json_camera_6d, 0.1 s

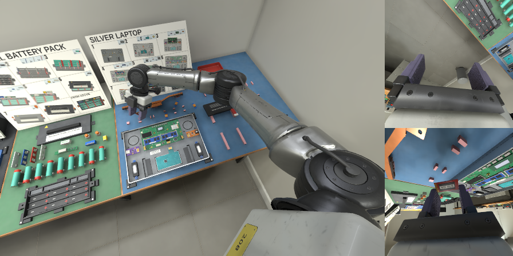R -241 -60 645, -28 79 55, 88 44 -18, 41. L -531 245 185, 0 47 88, 67 -66 35, 94. Base. Head -48 62. Camera 612, 0 -47 -88
{"right": {"position": [-0.241, -0.060, 0.645], "rotation": [0.385, -0.438, 0.812, 0.880, 0.438, -0.181], "gripper": 0.041}, "left": {"position": [-0.531, 0.245, 0.185], "rotation": [-0.743, -0.590, 0.314, 0.669, -0.656, 0.349], "gripper": 0.094}, "base": [0.000, 0.000, 0.000], "head": [-0.838, 1.081]}

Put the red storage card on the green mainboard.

{"right": {"position": [-0.237, -0.054, 0.642], "rotation": [0.096, -0.553, 0.828, 0.990, 0.136, -0.024], "gripper": 0.037}, "left": {"position": [-0.531, 0.245, 0.185], "rotation": [-0.743, -0.590, 0.314, 0.669, -0.657, 0.349], "gripper": 0.094}, "base": [0.000, 0.000, 0.000], "head": [-0.837, 1.081]}
